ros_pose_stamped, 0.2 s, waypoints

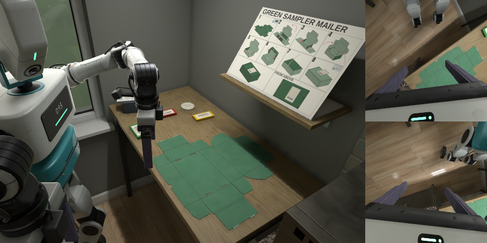R 303 -463 306, 0 0 -100, 0 100 0, 128. L 435 -70 257, 0 0 -100, 0 100 0, 128. Base. Camera 506 -677 775, 4 83 -56, 100 -4 2
right_pose: {position: {x: 0.3025, y: -0.4627, z: 0.3064}, orientation: {x: 0.000, y: -1.000, z: 0.000, w: 0.000}}
right_gripper: {position: 0.1280}
left_pose: {position: {x: 0.4349, y: -0.0703, z: 0.2569}, orientation: {x: -0.001, y: 1.000, z: 0.000, w: 0.000}}
left_gripper: {position: 0.1280}
base: {forward: 0.0000, left: 0.0000, turn_left: 0.000}

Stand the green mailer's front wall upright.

right_pose: {position: {x: 0.3091, y: -0.4553, z: 0.3018}, orientation: {x: 0.002, y: -1.000, z: -0.004, w: -0.015}}
right_gripper: {position: 0.0880}
left_pose: {position: {x: 0.4391, y: -0.0684, z: 0.2554}, orientation: {x: -0.014, y: 1.000, z: -0.014, w: 0.000}}
left_gripper: {position: 0.0880}
base: {forward: 0.0001, left: 0.0001, turn_left: 0.000}
